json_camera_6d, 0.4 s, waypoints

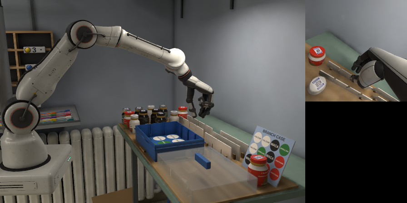R 217 57 1375, 1 98 21, 95 -7 31, 16, tips 21 48 176, 34 85 178, 9 85 178, -14 57 94, -31 56 85. Base. Camera 446, -1 -98 -21
{"arm": {"position": [0.217, 0.057, 1.375], "rotation": [-0.317, -0.196, 0.928, 0.948, -0.074, 0.308], "gripper": 0.016, "thumb": [0.021, 0.048, 0.176], "index": [0.034, 0.085, 0.178], "middle": [0.009, 0.085, 0.178], "ring": [-0.014, 0.057, 0.094], "little": [-0.031, 0.056, 0.085]}, "base": [0.000, 0.000, 0.000]}

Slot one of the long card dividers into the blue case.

{"arm": {"position": [0.217, 0.095, 1.382], "rotation": [-0.317, -0.195, 0.928, 0.948, -0.072, 0.309], "gripper": 0.016, "thumb": [0.021, 0.048, 0.177], "index": [0.034, 0.085, 0.178], "middle": [0.009, 0.085, 0.178], "ring": [-0.014, 0.057, 0.094], "little": [-0.030, 0.056, 0.085]}, "base": [0.000, 0.000, 0.000]}
